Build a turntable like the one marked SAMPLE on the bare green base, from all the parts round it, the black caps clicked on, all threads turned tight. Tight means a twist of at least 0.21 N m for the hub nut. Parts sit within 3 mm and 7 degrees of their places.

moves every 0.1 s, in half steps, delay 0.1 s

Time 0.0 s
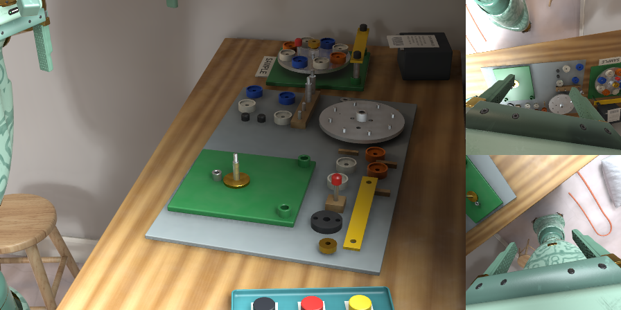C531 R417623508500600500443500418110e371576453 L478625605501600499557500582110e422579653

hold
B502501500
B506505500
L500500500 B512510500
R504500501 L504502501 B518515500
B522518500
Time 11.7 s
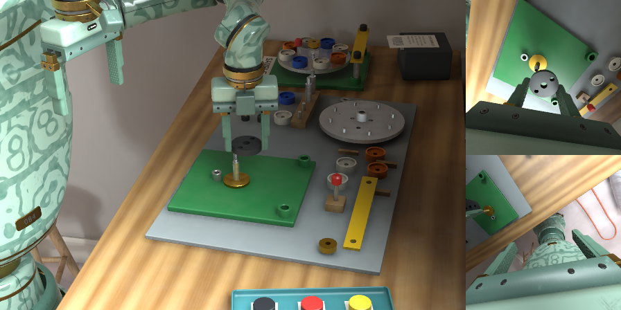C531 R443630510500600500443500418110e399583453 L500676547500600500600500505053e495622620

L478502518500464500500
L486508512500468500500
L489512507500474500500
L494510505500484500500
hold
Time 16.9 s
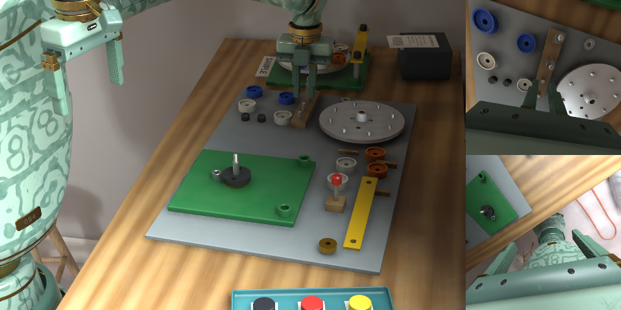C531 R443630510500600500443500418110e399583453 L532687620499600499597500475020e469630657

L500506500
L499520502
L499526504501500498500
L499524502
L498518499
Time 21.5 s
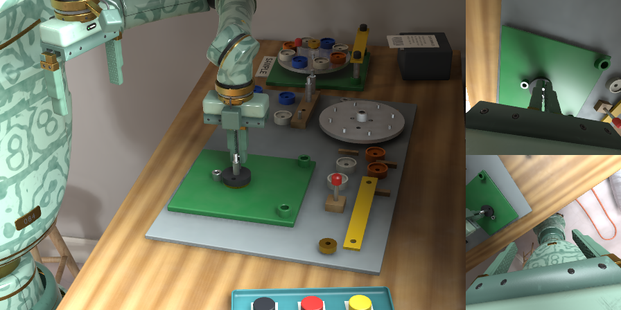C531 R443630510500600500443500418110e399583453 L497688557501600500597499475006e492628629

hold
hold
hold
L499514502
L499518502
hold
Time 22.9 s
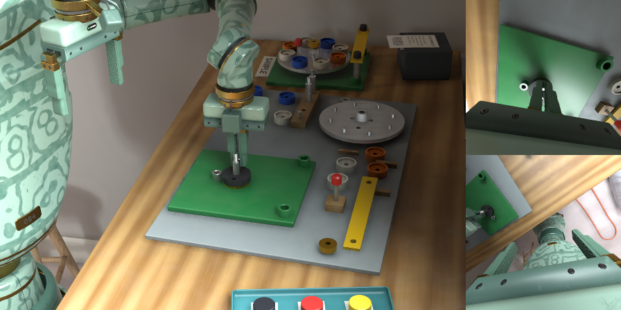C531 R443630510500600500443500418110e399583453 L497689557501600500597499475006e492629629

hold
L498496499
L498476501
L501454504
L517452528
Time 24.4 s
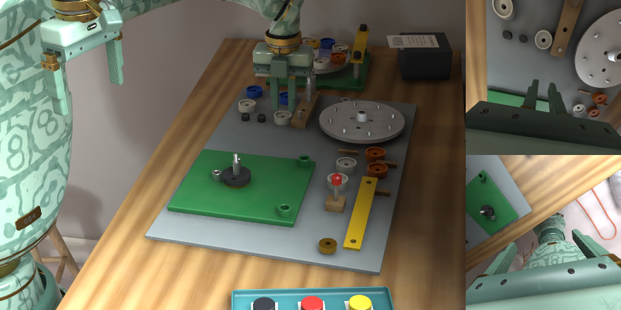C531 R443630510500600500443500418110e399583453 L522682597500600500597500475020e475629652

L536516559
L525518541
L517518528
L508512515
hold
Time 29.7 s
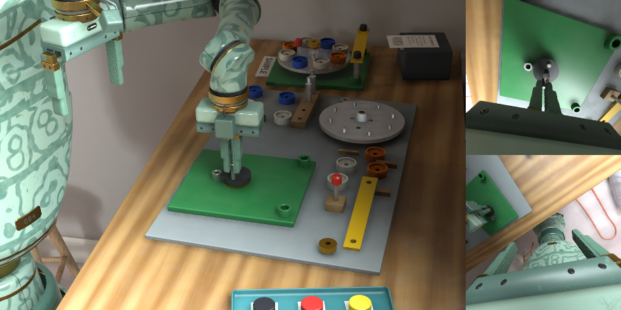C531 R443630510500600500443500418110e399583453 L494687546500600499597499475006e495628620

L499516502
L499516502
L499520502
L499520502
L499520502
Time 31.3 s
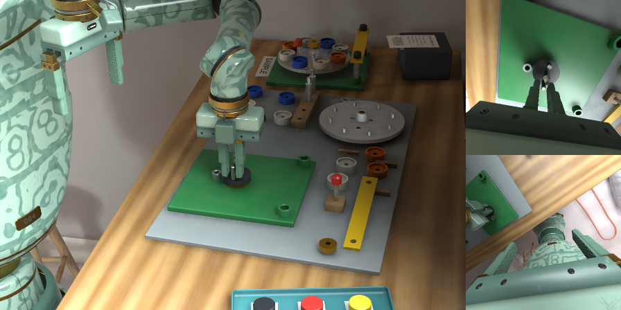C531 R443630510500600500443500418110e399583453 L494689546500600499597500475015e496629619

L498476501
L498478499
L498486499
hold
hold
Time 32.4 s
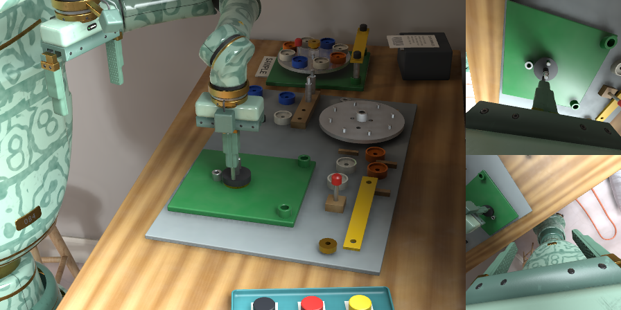C531 R443630510500600500443500418110e399583453 L494684546500600499597500474000e495627620

L498510499
L498512501
L499514502
L499518502
L499524504
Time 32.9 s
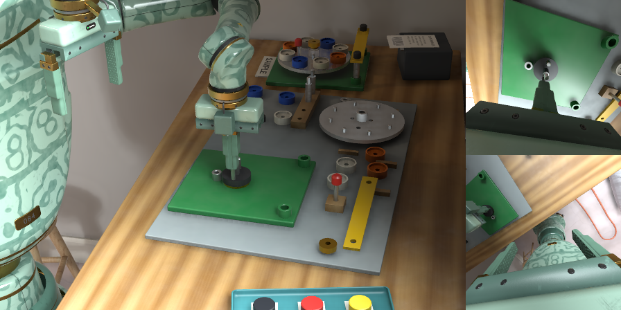C531 R442630510500600500443500418110e399583453 L494685546501600499597499474000e495627620

L501530504
L501528504
L501524502
hold
hold
L499514502
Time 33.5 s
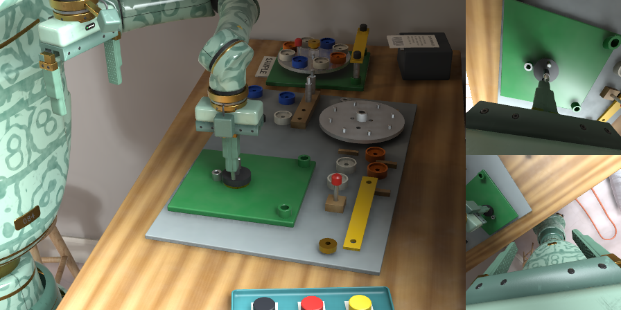C531 R442630510500600500443500418110e399583453 L494686547501600499597499474000e495628620

L500500500
L500476500
L503454503500498500500
L524450524500490500500
L551462547500484500536
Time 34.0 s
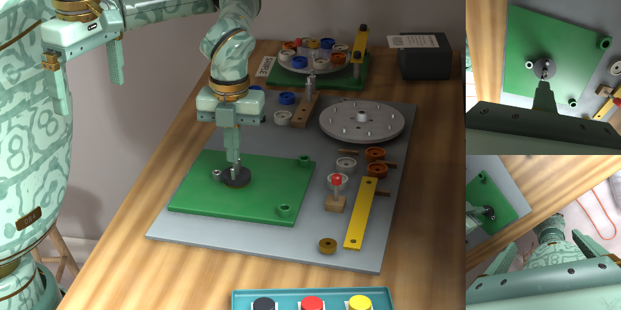C531 R443630510500600500443500418110e399583453 L495680547500600499597500476000e495626620

L569480563500480500500
L575494569500478500500
L577500569500478500500
L577502569500480500500
L579506570500480500500
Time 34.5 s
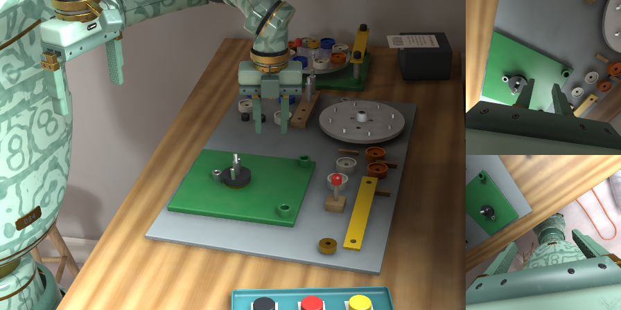C531 R443630510500600500443500418110e399583453 L515676565500600499600500495036e490625632

L578508567501478498500
L577510569501478498500e492500514
L577512569502478499500
L579510570501478498500
L579512570501478498500
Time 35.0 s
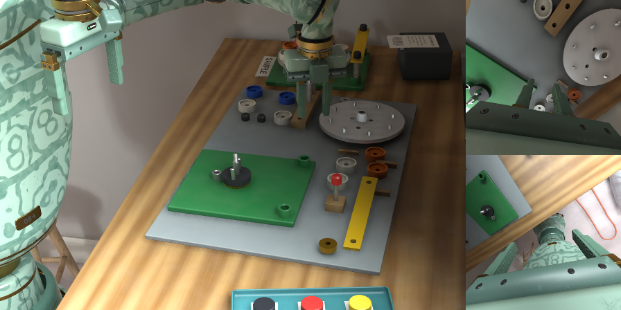C531 R443630510500600500443500418110e399583453 L536679584500600500599501516036e487627638

L578514567501480498500
L575516564502480499500
L566516558502478499500
L556516548501478498500
L543518536501480498500
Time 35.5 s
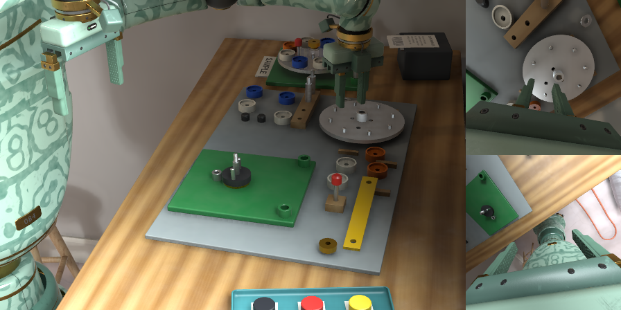C531 R443630510500600500443500418110e399583453 L556683602499600500594501535036e489628633

L528518523501480498500
L514510508
L504504501501496498500
L501500498
hold
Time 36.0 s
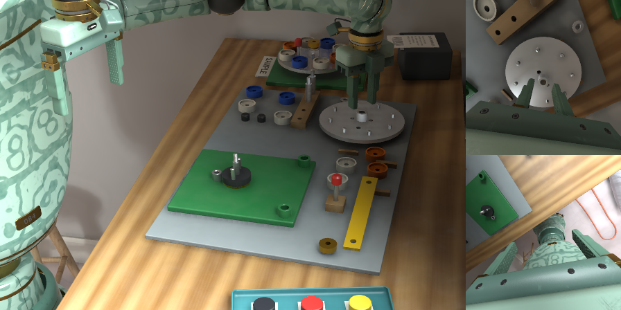C531 R443630510500600500443500418110e399583453 L561687607500600500589500546036e492630629

L501500498
L501512498
L500524500
L500528500
L498526499
L498518499
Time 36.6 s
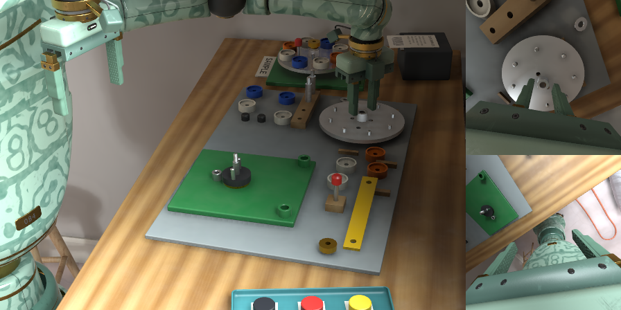C531 R443630510500600500443500418110e399583453 L561691607500600500589500546036e492632628

L498510499
hold
hold
L499498502500500500479
hold
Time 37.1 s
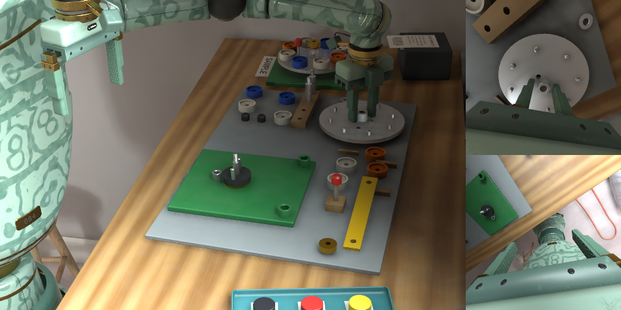C531 R443630510500600500443500418110e399583453 L561694606500600500589500546036e492633628

hold
hold
L498496499
L498480499500502500500
L492462493500504500500
L470454476501512498500e491476524
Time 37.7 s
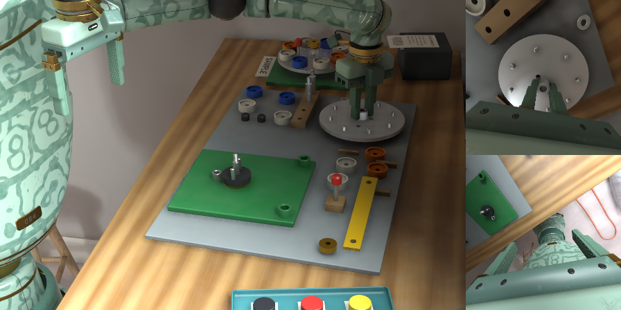C531 R443630510500600500443500418110e399583453 L561692606500600500589500545023e492632628

L444458456500520500500
L429464445500522500500
L424468439500522500500
L421472436499522502500
L421472436499522502500
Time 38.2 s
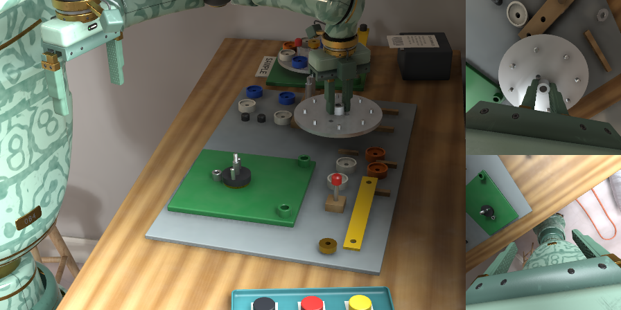C531 R443630510500600500443500418110e399583453 L545683593501600501596499528023e487628637

L419472436499524502500
L421472436499524502500
L421474436500522500500
L420474434498522499500
L422476434498522501500
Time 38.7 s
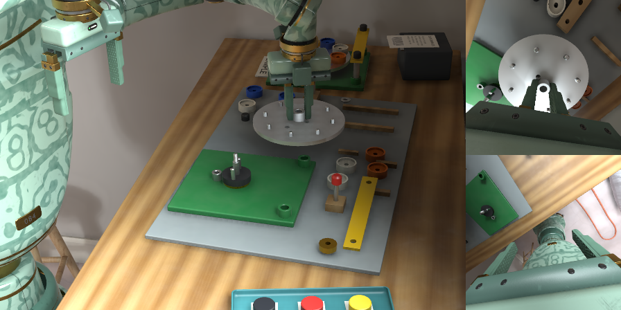C531 R443630510500600500443500418110e399583453 L524677576501600501600499507023e486627638

L420478434499524502500e514480475
L421482436500524500500
L423486437500522500500
L429492443499522502500
L441498453499522502500
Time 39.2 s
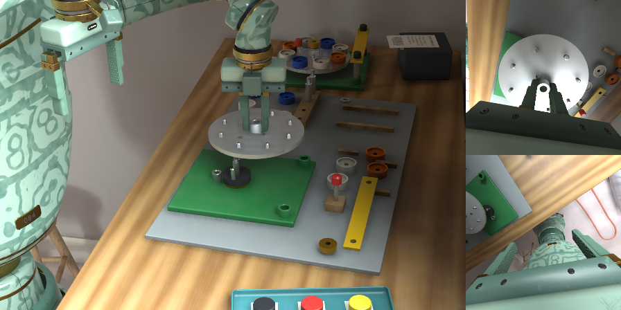C531 R443630510500600500443500418110e399583453 L504673558501600500599499486023e490623631

L458508466499520502500
L475514480500516500500
L488508490
L494500498500504500500
hold
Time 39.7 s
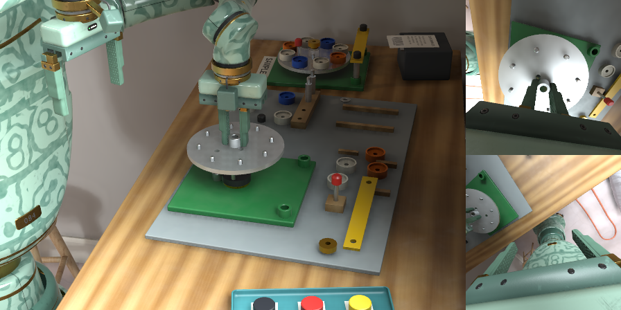C531 R443630510500600500443500418110e399583453 L496676552500600500596500473023e493623624

hold
L498502499500504500500
L499510498499506502500
L499518498
L500522500500502500500
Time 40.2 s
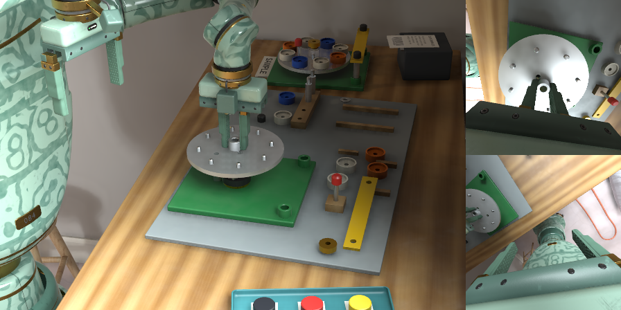C531 R443630510500600500443500418110e399583453 L496678551499600500595501469023e493624624

L499518502
L498514501
L498512501
L498512501
L498516499500496500500
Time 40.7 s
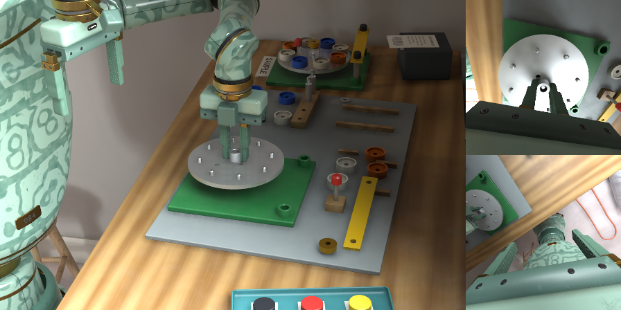C531 R443630510500600500443500418110e399583453 L496683552499600500595500469023e494627624

L498528499500492500500
L499534502
L499536502
L499532502
hold
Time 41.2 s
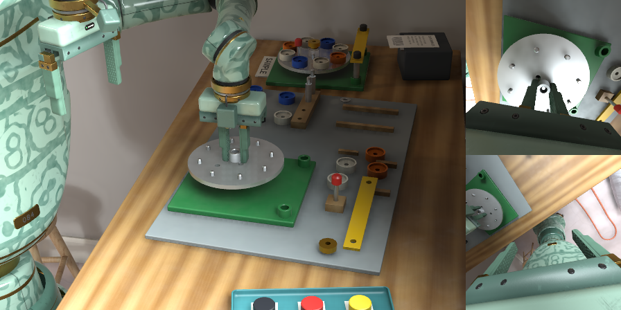C531 R442630510500600500443500418110e399583453 L496684551501600499596499472023e493628625

hold
hold
L499512502
L499490502
L499470502
L498452501
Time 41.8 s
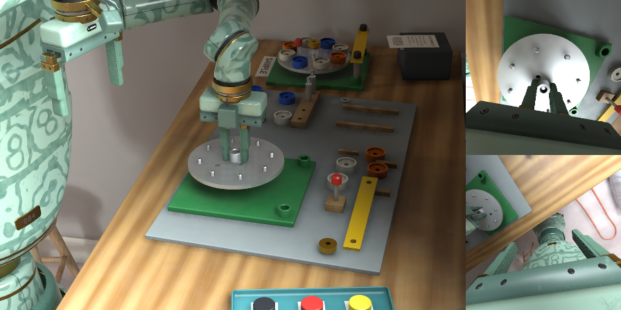C531 R443630510500600500443500418110e399583453 L496684551499600500596501472023e494627624

L496454501
L498468499
L501482498
hold
hold
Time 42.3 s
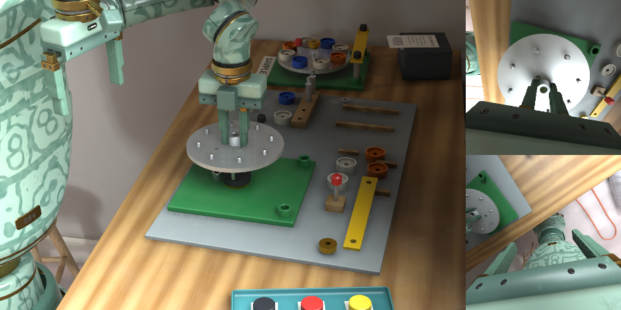C531 R443630510500600500443500418110e399583453 L496676552500600500596500472023e493623624

hold
L498508501500502500500
L498520499500506500500
L500526500
L500524500
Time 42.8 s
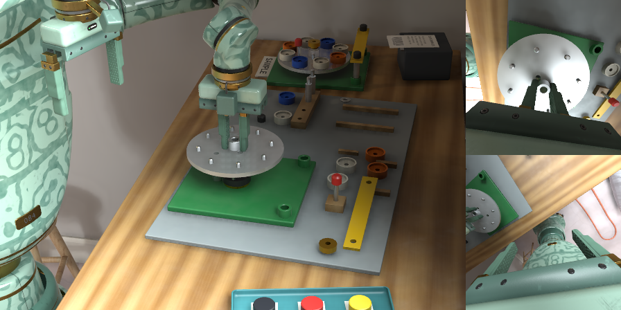C531 R443630510500600500443500418110e399583453 L496679551500600500595500469023e493625624

L498520501
L498514501
L498512501
L498512499
L498518499500496500500
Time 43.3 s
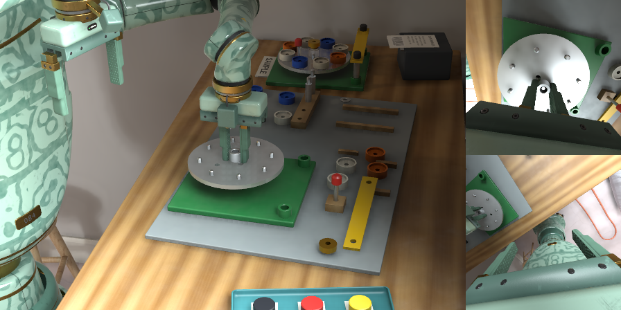C531 R443630510500600500443500418110e399583453 L496684552500600500595500469023e494628624

L498528499502492501500
L499534502
L499538502
L499540502
hold
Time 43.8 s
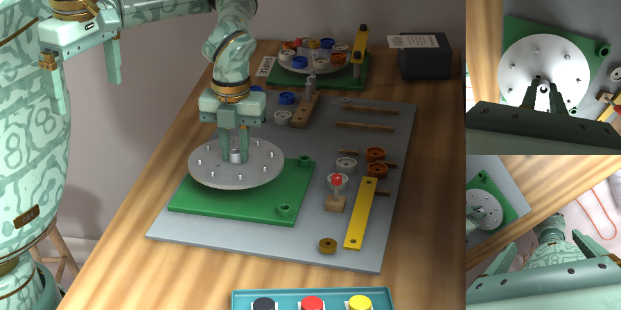C531 R442630511500600500443500418110e399583453 L496684551501600500596499472023e494628624

hold
R507502498 L504500499500500500500
hold
hold
hold
hold
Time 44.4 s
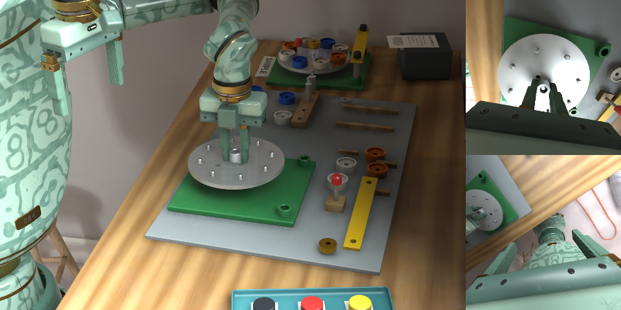C531 R443630510500600500443500418110e399583453 L496684551501600500596499472023e494628624

L500496500500500500500
R500500500 L500496500500500500500
hold
hold
L498496499500500500500
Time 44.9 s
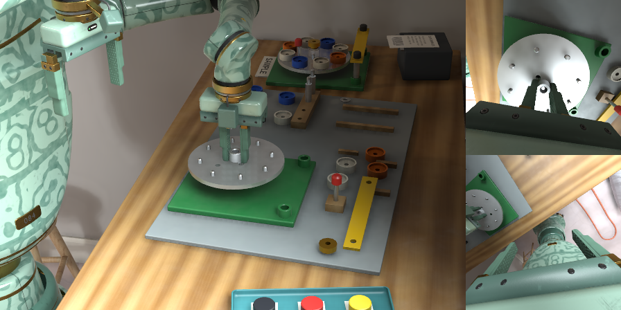C531 R443630510500600500443500418110e399583453 L496684551500600500596500472023e494628624

hold
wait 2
L498498501500500500511
hold
hold
L500500500
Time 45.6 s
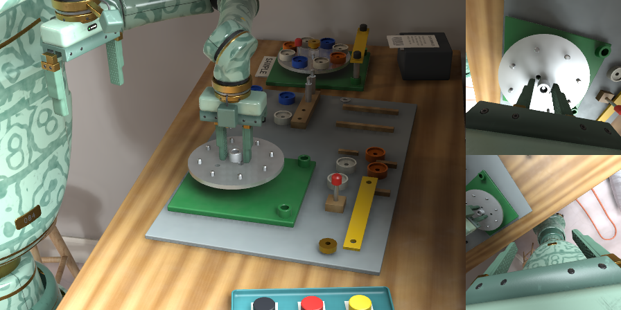C531 R443630510500600500443500418110e399583453 L496684552500600500596500472034e494628624

hold
L502500501
L504500501499490498500
L502498501499452498500
L500498500500414500500
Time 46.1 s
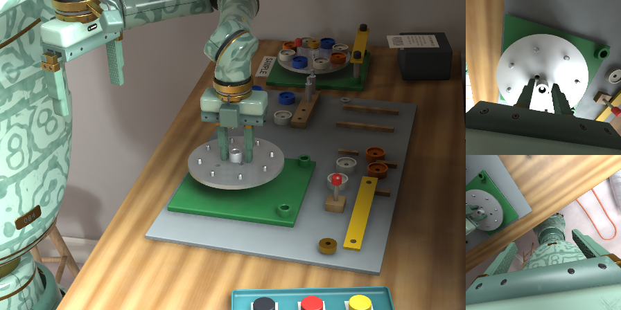C531 R443630510500600500443500418110e399583453 L496684552501600500598499480034e493628624

L500500500500400500500
L500500500500406500500
L498498499498444499500
hold
L499500502500498500500
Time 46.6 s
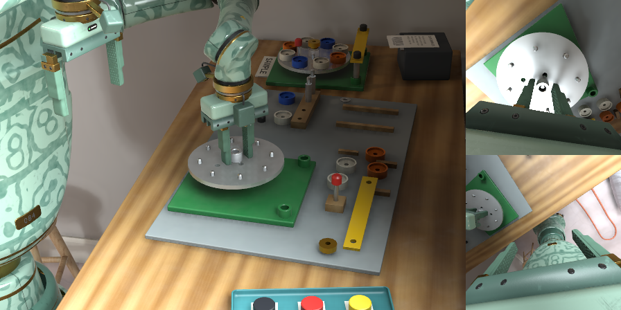C531 R443630510500600500443500418110e399583453 L497684551501600500588499548034e493625624

L500500500499500502481
hold
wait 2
L501498502
L501494502
L501492502501510498500
